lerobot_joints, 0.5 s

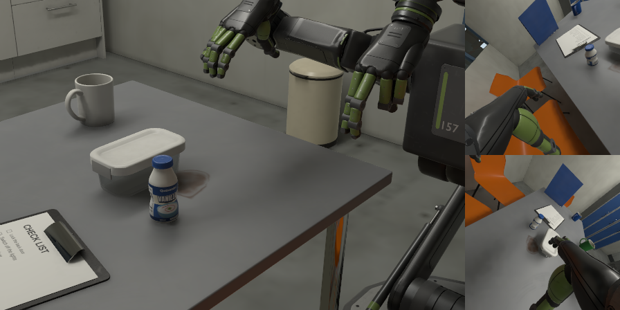R joints 116 88 -66 125 97 -101 37, 322 -364 168, 0 0 -100, 100 0 0, 96, tips 15 -36 107, 21 130 107, 4 130 108, -13 130 105, -30 121 88. L joints 130 12 -89 96 -87 91 -96, 423 -40 197, 0 0 -100, -100 0 0, 96, tips 15 12 123, 23 -106 124, 6 -106 125, -10 -40 66, -21 -39 59. Torso joints 127. Camera 1236 392 562, -68 -59 -44, -66 75 2
{"right_j1.pos": 116.0, "right_j2.pos": 88.5, "right_j3.pos": -66.0, "right_j4.pos": 125.1, "right_j5.pos": 97.3, "right_j6.pos": -100.8, "right_j7.pos": 37.3, "right_grip.pos": 100, "right_thumb_x.pos": 14.8, "right_thumb_y.pos": -36.2, "right_thumb_z.pos": 106.7, "right_index_x.pos": 21.0, "right_index_y.pos": 129.7, "right_index_z.pos": 107.2, "right_middle_x.pos": 3.8, "right_middle_y.pos": 130.4, "right_middle_z.pos": 108.4, "right_ring_x.pos": -12.7, "right_ring_y.pos": 129.8, "right_ring_z.pos": 105.3, "right_little_x.pos": -29.9, "right_little_y.pos": 121.4, "right_little_z.pos": 87.8, "left_j1.pos": 129.7, "left_j2.pos": 12.0, "left_j3.pos": -89.2, "left_j4.pos": 95.7, "left_j5.pos": -87.2, "left_j6.pos": 91.1, "left_j7.pos": -96.2, "left_grip.pos": 100, "left_thumb_x.pos": 15.1, "left_thumb_y.pos": 12.3, "left_thumb_z.pos": 123.0, "left_index_x.pos": 23.2, "left_index_y.pos": -105.5, "left_index_z.pos": 124.3, "left_middle_x.pos": 5.9, "left_middle_y.pos": -106.2, "left_middle_z.pos": 125.3, "left_ring_x.pos": -10.1, "left_ring_y.pos": -39.9, "left_ring_z.pos": 66.0, "left_little_x.pos": -21.3, "left_little_y.pos": -38.7, "left_little_z.pos": 59.5, "t1.pos": 126.7}

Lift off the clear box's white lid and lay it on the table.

{"right_j1.pos": 113.9, "right_j2.pos": 89.0, "right_j3.pos": -67.2, "right_j4.pos": 121.6, "right_j5.pos": 98.5, "right_j6.pos": -96.3, "right_j7.pos": 28.1, "right_grip.pos": 100, "right_thumb_x.pos": 14.8, "right_thumb_y.pos": -23.6, "right_thumb_z.pos": 116.5, "right_index_x.pos": 20.9, "right_index_y.pos": 119.0, "right_index_z.pos": 116.4, "right_middle_x.pos": 3.8, "right_middle_y.pos": 119.5, "right_middle_z.pos": 117.4, "right_ring_x.pos": -12.6, "right_ring_y.pos": 118.9, "right_ring_z.pos": 114.2, "right_little_x.pos": -27.8, "right_little_y.pos": 114.3, "right_little_z.pos": 95.0, "left_j1.pos": 129.7, "left_j2.pos": 11.9, "left_j3.pos": -89.2, "left_j4.pos": 95.7, "left_j5.pos": -87.2, "left_j6.pos": 91.1, "left_j7.pos": -96.1, "left_grip.pos": 100, "left_thumb_x.pos": 15.0, "left_thumb_y.pos": 12.0, "left_thumb_z.pos": 123.1, "left_index_x.pos": 22.6, "left_index_y.pos": -105.6, "left_index_z.pos": 124.3, "left_middle_x.pos": 5.4, "left_middle_y.pos": -106.2, "left_middle_z.pos": 125.3, "left_ring_x.pos": -10.2, "left_ring_y.pos": -40.1, "left_ring_z.pos": 66.5, "left_little_x.pos": -20.6, "left_little_y.pos": -38.6, "left_little_z.pos": 59.4, "t1.pos": 126.7}
